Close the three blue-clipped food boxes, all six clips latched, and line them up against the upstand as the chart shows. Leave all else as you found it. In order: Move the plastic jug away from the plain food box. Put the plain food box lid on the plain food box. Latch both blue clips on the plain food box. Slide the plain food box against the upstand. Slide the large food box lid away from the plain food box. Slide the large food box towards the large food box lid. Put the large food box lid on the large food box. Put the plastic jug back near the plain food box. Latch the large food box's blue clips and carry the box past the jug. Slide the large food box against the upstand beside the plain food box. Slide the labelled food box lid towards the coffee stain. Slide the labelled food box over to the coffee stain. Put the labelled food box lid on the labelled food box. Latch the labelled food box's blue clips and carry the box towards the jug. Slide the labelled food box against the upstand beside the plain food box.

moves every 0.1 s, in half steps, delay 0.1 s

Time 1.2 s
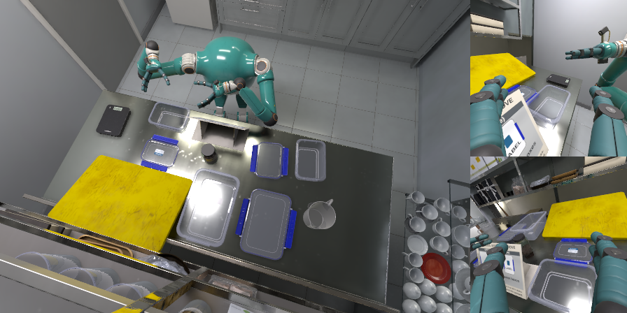C569 R383767463511522403402520493126t500425646i512574647m488574647e340818529 L443773451402508482482495598126t500575645i512426647m488426647e545822436

hold
R500494500 L500496500
R501482503e500486496 L501484503e506478501
R500468504e501474494 L501468503e511460505
R501456503497500501500e502464497 L501456503497500501500e512450507
R501448503e499452497 L501448503e507442507
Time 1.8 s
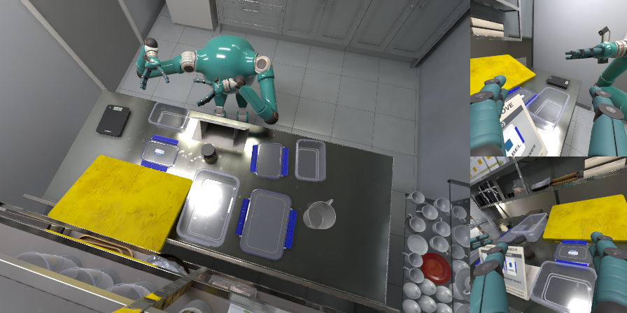C569 R383760464511521403402520493126t500425646i512574647m488574647e340812528 L443766451402508482482496598126t500575645i512426647m488426647e547814437

R501448503e500450500 L501446503e507442507
R501456503e501458503 L499454502e510450511
R501458503e504462505 L499458502498500499500e512452514
R499456502498500499500e505460508 L502458501e515452518
R499458502e505462510 L502458501e515452521
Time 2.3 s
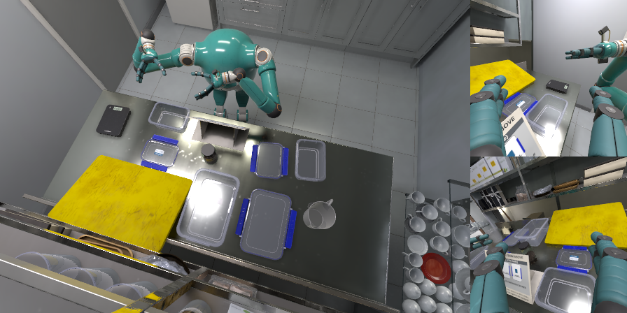C569 R383746465511520403402520493126t500425646i512574647m488574647e340800529 L443753452402508482482497598126t500575645i512426647m488426647e549799440

R501460503e504460512 L499458502e517452522
R501458503499500502500e503458514 L499458502e518450525
R500460500e504460516 L500460500e518454528
R499466497e505462519 L501468498e520460533
R499476495503500499500e507470523 L499478495502500501500e524466538
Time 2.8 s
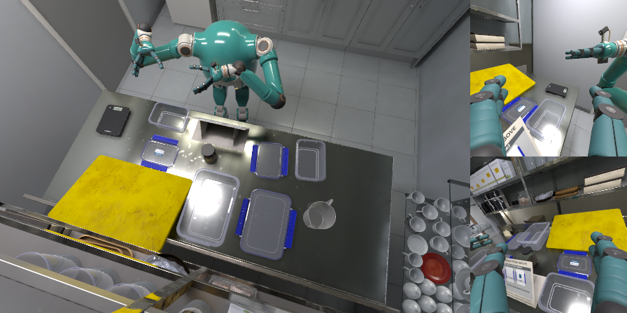C569 R383735465511520403402519492126t500425646i512574647m488574647e342789533 L443741452402508482482497598126t500575645i512426647m488426647e554786447

R499492490505500499500e508482521 L499494490504500500500e522478537
R499506490e504494512 L499506490
hold
L499502497
hold
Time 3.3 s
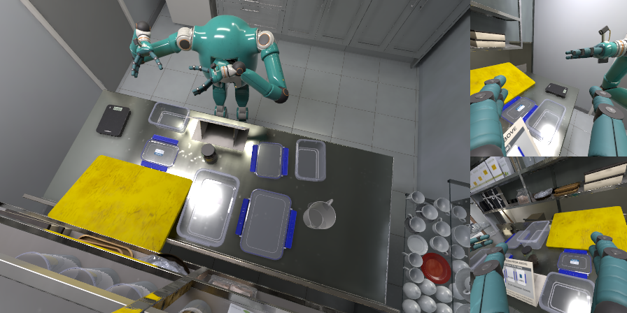C569 R383735463512522403402520493126t500425646i512574647m488574647e343787536 L442742450402508482482495598126t500575645i512426647m488426647e557784452

R501496503
R510500499500498496500t500507500i500494500m500494500 L502498501506502501500t500493500i500507500m500507500
R534506495505488484500t500512500i500488500m500488500 L503500499520504505500t500488500i500512500m500512500
R555510491508478475500t500511500i500489500m500489500 L504502498534506509500t500489500i500511500m500511500
R564510492510476469500t500509499i500490499m500490499 L507500497539508512500t500491500i500511500m500511500
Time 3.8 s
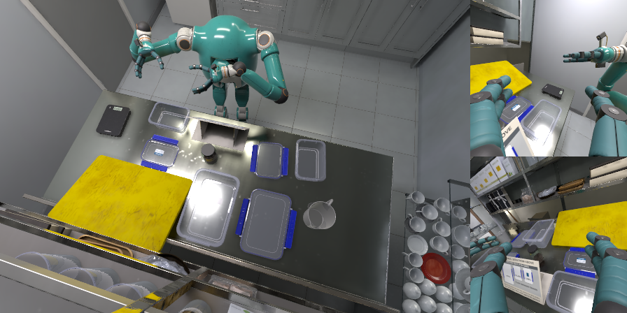C569 R390737462522524405406531486110t500436646i512563647m488563647e343787534 L443742450401507486485480597110t500564646i512437647m488437647e557787453

R572512497514472462500t500507500i500489500m500489500 L510498495547510515500t500493500i500511500m500511500
R588512502520466451500t500506500i500489500m500489500 L512496491560512518500t500494500i500511500m500511500
R595510506528462442500t500506500i500488500m500488500 L517492484568514523500t500494500i500511500m500511500
R594506515534462436500t500506500i500490500m500490500 L521488480572514525500t500494500i500511500m500511500
R584500521540464435500t500507500i500496500m500496500 L525484475572512525500t500493500i500511500m500511500
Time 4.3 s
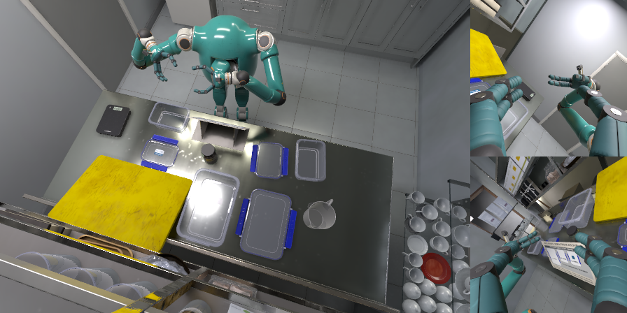C569 R415740463561522424440575473083t500446646i512546647m488546647e346791526 L447740447400492498504429570084t500554646i512453647m488453647e556799457

R574494524544466436500t500508500i500496500m500496500 L526480469573512526500t500492500i500511500m500511500
R564486525547468435500t500503500i500499500m500499500 L529480464572512528500t500491500i500512500m500512500
R557480525551470435500t500505500i500492499m500492499 L534480460572514528500t500491500i500510500m500510500
R548476522556470436500t500503500i500499500m500499500 L538480453569514528500t500491500i500505500m500505500
R536472517558470435500t500504500e524534480 L544480447570512531500t500491500i500503500m500503500
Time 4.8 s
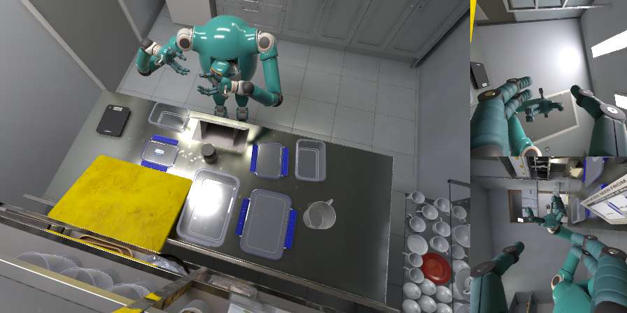C569 R433735470588502453501600508070t500454646i512541646m488541646e350798519 L456734437405468497532405507056t500542646i512468647m488468647e553810463

R526470511562472437500e524534484 L549482443569512533500t500493500
R517468506564472438500 L554484439568514534500t500495499i500506499m500506499
R509468496565472439500 L557488434564514537500i500501500m500501500
R500472484570474439500 L563494428566512538500t500495499i500503499m500503499
R493478473570476442500 L568498427563512539500t500497500i500498500m500498500
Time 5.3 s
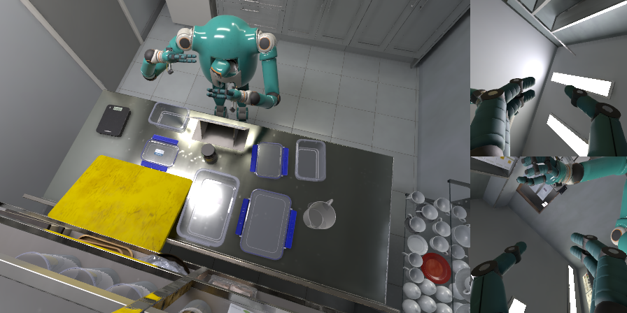C569 R437726471590470469543560568070t500456646i512543647m488543647e355805518 L472730418419445479556437446044t500533645i512472647m488472647e552818469

R487484459573478442500 L576504422563512543500
R481496446576480441500 L579516420563510543500e509518520
R477510434578484442500 L585526418560508544500i500499500m500499500e521514520
R469518425575492443500 L589532416557508544500
R459516421571498445500 L590532414553504544500
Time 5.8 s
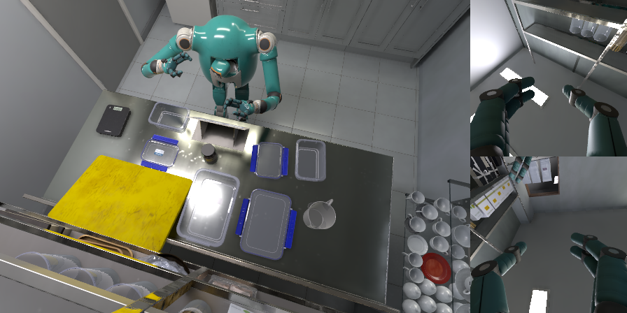C569 R431725454573450453540475588070t500456646i512543647m488543647e350801526 L495735395440436451562502421044t500531645i512470646m488470646e557821474

R448512419568504443500 L588530413551500543500
R440508419562512444500 L589532411548492536500e619424489
R436506424559516445500 L595534410547484531500
R440506433559512442500 L599538411548480532500
R448506443556508438500 L601538412550478533500
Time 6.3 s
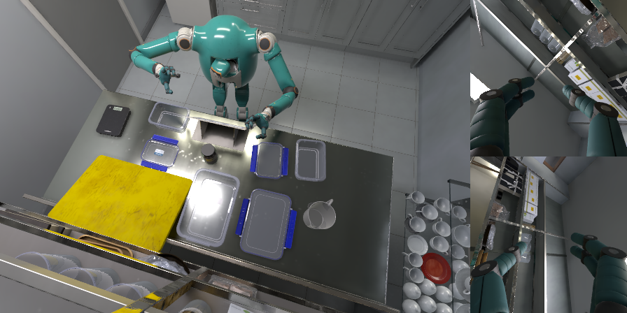C569 R415728432541457420512416552070t500456646i512543647m488543647e341775531 L522744370468449420557557441044t500531645i512470646m488470646e581804472

R462506455549504439500e497436489 L599534418550480537500
R474504466544500440500 L602526424549480546500
R481508474540500442500 L604524433549482558500e513444482
R483514478540502442500 L605524440547482569500e504448482
R485522482540502442500 L600526451548482579500
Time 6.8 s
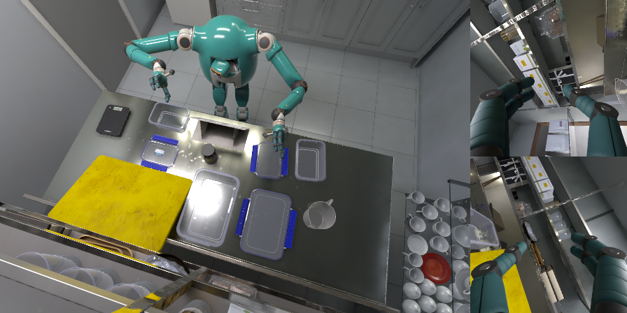C569 R406731422521477405459410513070t500456646i512543647m488543647e341764527 L552753349501484401523596485044t500531645i512470646m488470646e587788467

R488526486541504445500 L591526462547482585500
R491534492541506448500 L577528477542482584500
R492538498543508449500e504484486 L563524489537482581500
R495542504544510452500e504484486 L549518500532480574500
R496542510544512454500e504486486 L538514507529480567500
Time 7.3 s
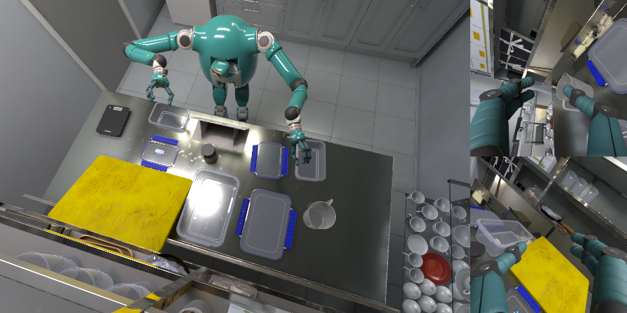C569 R404742420510509401420442487070t500456646i512543647m488543647e342761523 L572760344512528405448583518044t500531645i512470646m488470646e583780462

R498546515543512456500e507488485 L528510512529482564500
R500546523544516459500 L520504517529482564500
R499546532545518464500 L510504522528484562500
R501542536543518468500 L503494525526484558500
R501536536536516475500 L500492523524488550500
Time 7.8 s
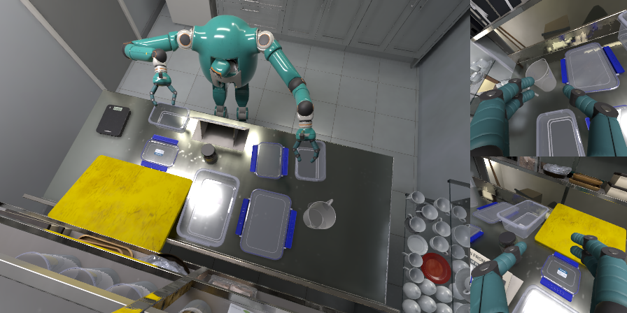C569 R403755428506545411403483485070t500456646i512543647m488543647e343758519 L576762350500556417408532522044t500531645i512470646m488470646e579773458

R502528532529512483500 L495490520518492539500
R499522528526512488500 L493488519515492533500
R499518525522512490500 L494488517514494527500
R500510516513506494500 L496492510508496517500
hold
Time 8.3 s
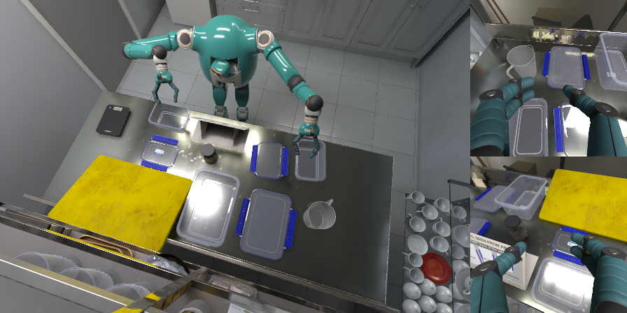C569 R403761435504563422400497492070t500456646i512543647m488543647e344756518 L575760354486565425402501519044t500531645i512470646m488470646e577768457

hold
L500500500
hold
B500501499
B500504498
B500507497
B500509496
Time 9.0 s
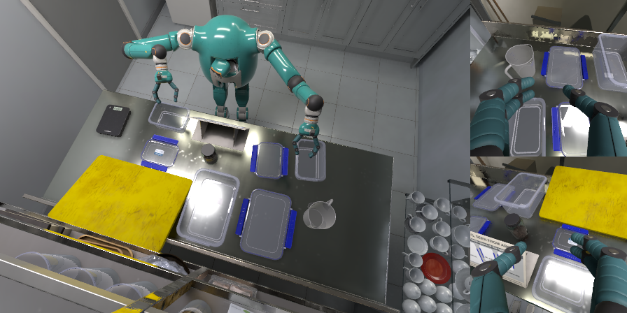C569 R404762435504563423400497493070t500456646i512543647m488543647e345756518 L575760354486565425402501519044t500531645i512470646m488470646e578768456

B501511495
B501513494
B500516492
B500518491
B501520490
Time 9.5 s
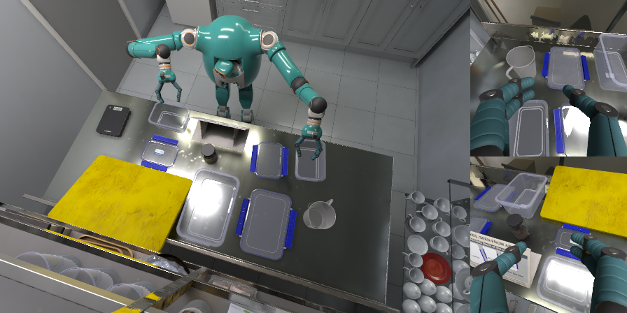C569 R408762436502563422400497495070t500456646i512543647m488543647e353756521 L577760351485565426402501522044t500531645i512470646m488470646e584768452

B501523489
B501525488
B501526487
B501528486
B501530486
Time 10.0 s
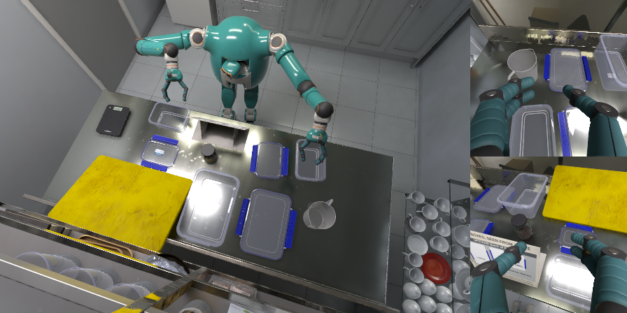C569 R417761438499563422400497499070t500456646i512543647m488543647e365756525 L582760344481565427403501526044t500531645i512470646m488470646e593768445

B502531485
B502532484
B501534484
B501536483
B502536482
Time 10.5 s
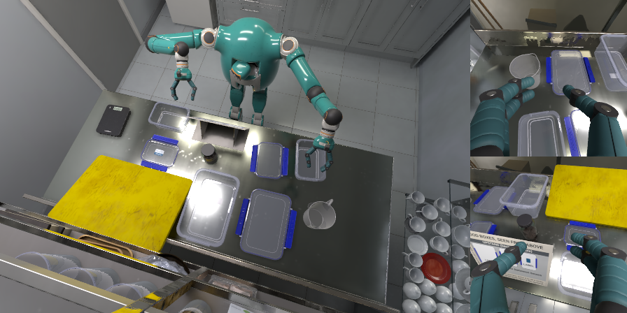C569 R428762439494563423400497505070t500456646i512543647m488543647e383756529 L587760336477565428405501532044t500531645i512470646m488470646e605768436

B502537482
B502538482
B502539481
B502539481
B501539481
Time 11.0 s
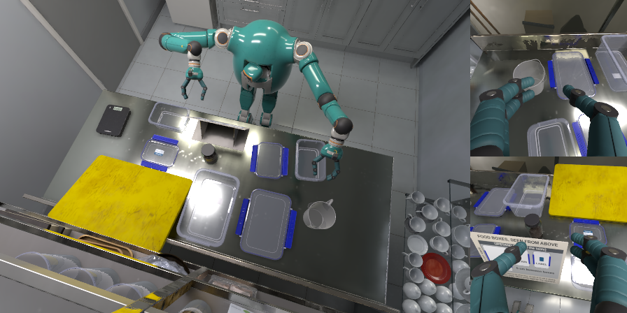C569 R442761439488563423401497513070t500456646i512543647m488543647e403756532 L593760325472565430408501539044t500531645i512470646m488470646e618768423

B501540481
B502540481
B502539481
B502539481
B502538481
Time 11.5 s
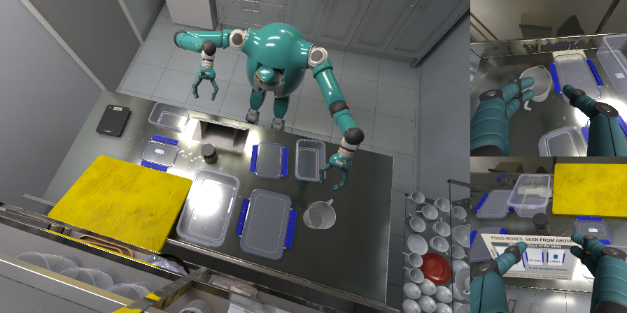C569 R456761438483563424402497520070t500456646i512543647m488543647e424756534 L599760313467565432411501545044t500531645i512470646m488470646e630768410

B502537482
B501536483
B501536483
B502535483
B502534483
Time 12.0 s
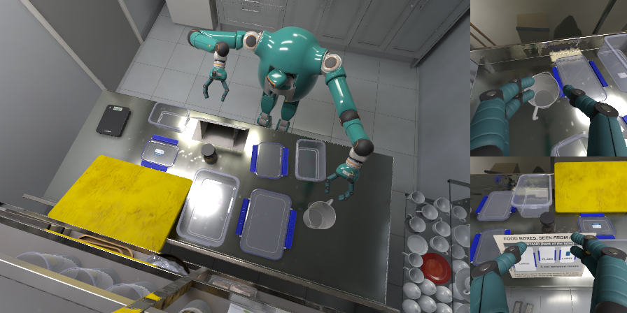C569 R469761437478563426404497527070t500456646i512543647m488543647e443756535 L603760303462565434414501551044t500531645i512470646m488470646e641768397

B501532484
B501531485
B501529486
B501527487
B501525488
